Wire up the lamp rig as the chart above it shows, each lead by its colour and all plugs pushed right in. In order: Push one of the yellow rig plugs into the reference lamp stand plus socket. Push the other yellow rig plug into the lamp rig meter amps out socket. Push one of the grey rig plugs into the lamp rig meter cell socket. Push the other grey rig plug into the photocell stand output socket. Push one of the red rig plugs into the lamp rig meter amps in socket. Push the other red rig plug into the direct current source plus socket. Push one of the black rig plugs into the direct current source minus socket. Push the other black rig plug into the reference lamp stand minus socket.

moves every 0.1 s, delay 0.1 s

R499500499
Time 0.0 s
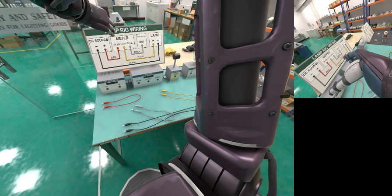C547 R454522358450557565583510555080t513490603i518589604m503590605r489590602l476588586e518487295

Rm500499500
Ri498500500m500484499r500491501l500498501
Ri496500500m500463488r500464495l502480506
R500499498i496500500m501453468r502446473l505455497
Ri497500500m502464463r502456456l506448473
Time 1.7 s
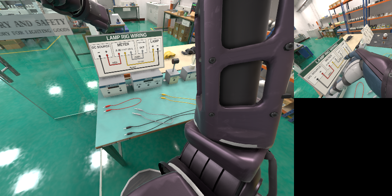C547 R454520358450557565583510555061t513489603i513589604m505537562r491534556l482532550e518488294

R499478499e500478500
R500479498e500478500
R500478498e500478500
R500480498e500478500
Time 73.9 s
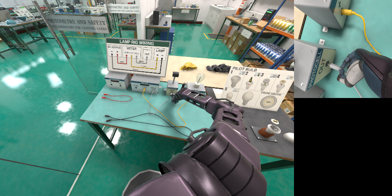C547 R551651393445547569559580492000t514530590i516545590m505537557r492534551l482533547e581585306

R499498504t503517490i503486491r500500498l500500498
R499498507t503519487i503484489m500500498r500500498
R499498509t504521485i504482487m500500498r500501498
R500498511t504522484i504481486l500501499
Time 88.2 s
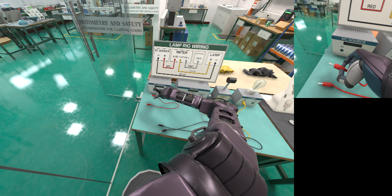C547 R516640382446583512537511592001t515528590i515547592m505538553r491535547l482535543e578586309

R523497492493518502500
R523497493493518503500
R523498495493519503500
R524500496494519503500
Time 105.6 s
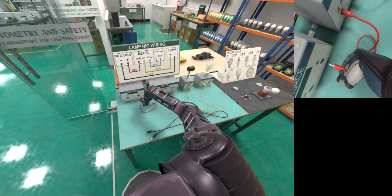C547 R486649379418553523557581515002t514527590i516547591m506538553r491536547l482535543e552601314

Ri501491494r500501500
Rl500500501
hold
hold
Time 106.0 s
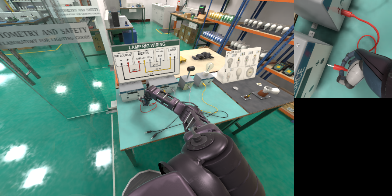C547 R486649379418553523557581515003t514527590i517547591m506538552r491537546l481535542e552601314

hold
R498500501498503499500
R496502503495505499500
R494502506494506499500
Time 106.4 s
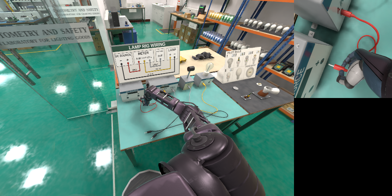C547 R486650379419554523557581514003t514527590i516547591m506538552r491537547l481535543e552601314

R494502507494505498500
R496500505
hold
R500500499500501500500
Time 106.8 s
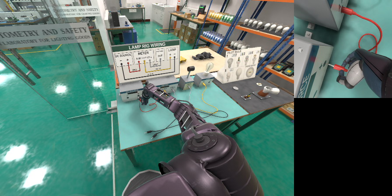C547 R484651382422557524559580504003t514527590i516547591m506538552r491537547l481535543e546601317

hold
hold
R499499500504500501500
R498499502507501502500
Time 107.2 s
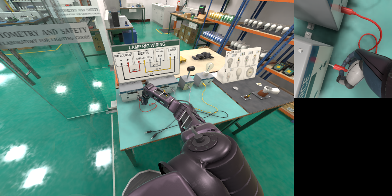C547 R484651382422557525559580503003t514527590i516547591m506538552r491537547l481535543e545601317

R499499502507501502500
R499498503
R498499506
R497499508
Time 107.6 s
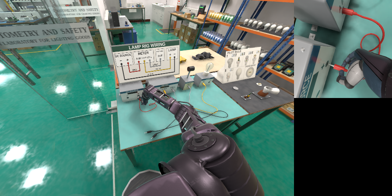C547 R484651383421553530558581509003t514527590i516547591m506538552r491537547l481535543e547602316

R497500505
hold
Rt503512494i502489494m500500501r500499500
Rt503515492i502487492
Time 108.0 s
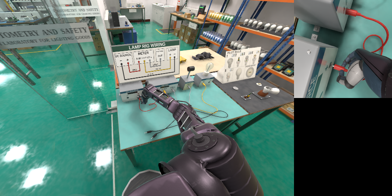C547 R483651386421553530558581509003t514527590i516547591m506538552r491537547l481535543e545602317

Rt503517491i503485491
R499499501501501500500t504520488i504483488
R498499504502503500500t504521486i504481485
R497498505503504500500
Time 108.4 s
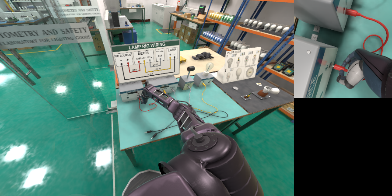C547 R483651386421553530558581509002t514527590i516547591m506538553r491536547l481535543e545602317

R497498507503505501500t504521487
R497499507504505501500
R497499507504505501500
R497498507504505500500
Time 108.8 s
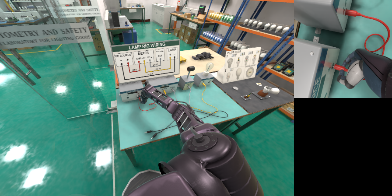C547 R483650388422551537558581508002t514528590i516547591m506538553r491536547l481535543e543603316

R496498509
R496498509
hold
hold
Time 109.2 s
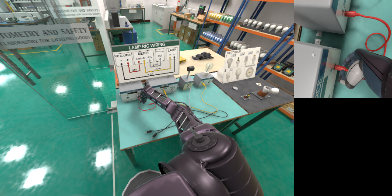C547 R482650390424550542558581508002t512529589i515548592m506538553r491536547l481535543e542603317

hold
R498499503t503511494i502488493
R499500503t500500499i500499500
R499500502t500498500i500502500
R500499499t500496501i499504500
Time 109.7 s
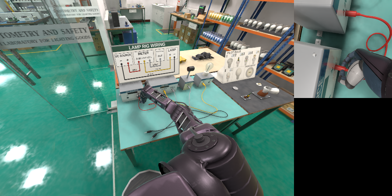C547 R482650390424550542558581508002t512528589i517548592m506538553r491536547l481535543e542603317

R502499491499498500500i499504500
R504499484498497500500t503503500i500496499m500498509r500498508l501497507
R503498487t503511496i501489495m500498507r500498507l501498506
Rt504518492i503483490m500499503r500499503l501499503
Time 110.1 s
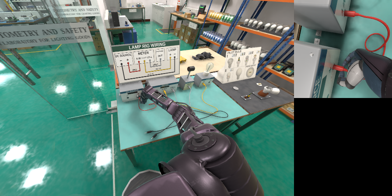C547 R483650387423550540558581509007t513525590i515551592m506537555r492535548l481534544e545603315

Rt500502501i500497501m500500503r500500503l500500502
R499499500t501502500i501496499r500500502
R498499502t502511494i502488493m500500501r500500501l501500500
R497498504t504520487i505481485m500500497r500500498l501500498
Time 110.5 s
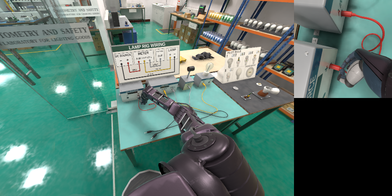C547 R483650386423551539558581509000t514530590i516546591m506536561r492534554l482533549e546604315

R496498506t504521487i505480484m500500497
R495498508m500500497r500500498l500500498
R495498508t504521486m500500497r500500498l500500498
Ri505479483r500500498
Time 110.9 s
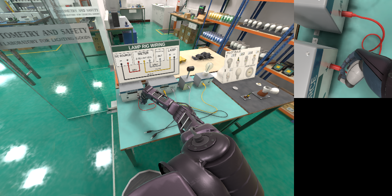C547 R483650387423551539558581508000t513531589i516546592m506536558r492534552l482533547e544603316

Rm500500497r500500498l500501498
hold
Rm500500498r500500498l500501498
R497499505t505518488i505480485l500500499
R498499501t503508496i502491493m500500503r500500502l500500501
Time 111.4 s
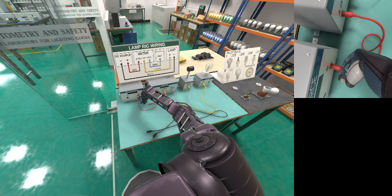C547 R483650387423551539558581508000t513532589i515546592m506536554r492534550l482534544e544603316

R499500499t502496501i500505499m500499506r500500505l500499505
Rt501490502i498511499m500499506r500500505
R500499500t501488503i498512500m499500505
R500497499i498508501m499501503r500500502
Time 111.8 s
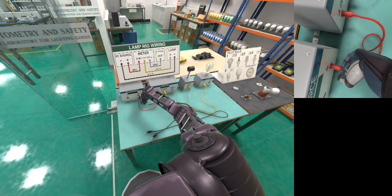C547 R483650386423551539558581508001t514529590i516550591m506535559r492534553l482533548e546604315

R504495497t500497499i500502500l500500501
R509491494m500501501
R515486488t500502499i500499500
R521482480t500501500l501500501
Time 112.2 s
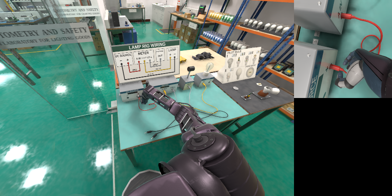C547 R485648385423551539558581509013t514521591i515557591m505536562r492534555l482533549e548603314

R518484480
R510491487
hold
hold
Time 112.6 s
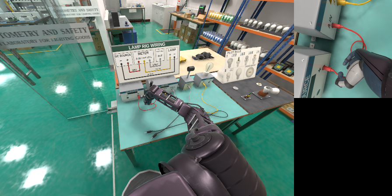C547 R491643379423551539558581509012t514522591i514557592m505537562r492534555l482533550e558602312

hold
hold
hold
B499496500
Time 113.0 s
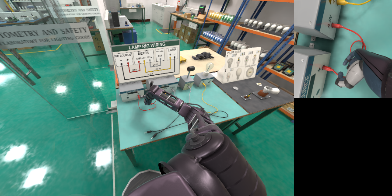C547 R491643379423551539558581509012t514522591i514557592m505537562r492534555l482533550e558602312

B495486500
B490472500
B485461499
B484456499
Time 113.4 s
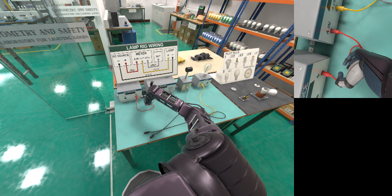C547 R492643379423551539558581509012t514522591i514557592m505537562r492534555l482533550e558602311

B485459500
B488468500
B493481500
hold
